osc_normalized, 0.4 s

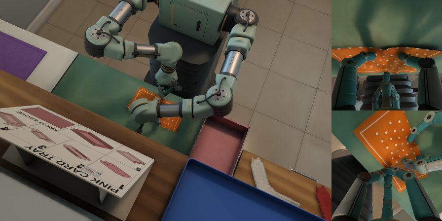R 357 17 47, 30 3 -95, 45 -88 12, 0, tips 0 -7 146, 10 2 146, -3 6 144. L 452 11 24, -39 -3 -92, 46 -87 -17, 58, tips 0 37 146, 32 -19 147, -32 -19 147. Base. Camera 876 246 1191, -36 -15 -92, -44 90 3

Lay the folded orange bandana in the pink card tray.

[0.000, 0.000, 0.000, 0.000, 0.000, 0.000, 1.00, 0.000, 0.000, 0.000, 0.000, 0.000, 0.000, 0.000, 0.000, 0.000, 0.002, 0.001, -0.026, 0.000, 0.000, 0.000, 0.18, 0.000, 0.000, 0.000, 0.007, 0.001, 0.000, 0.000, 0.000, 0.000, 0.000, 0.000, 0.000]
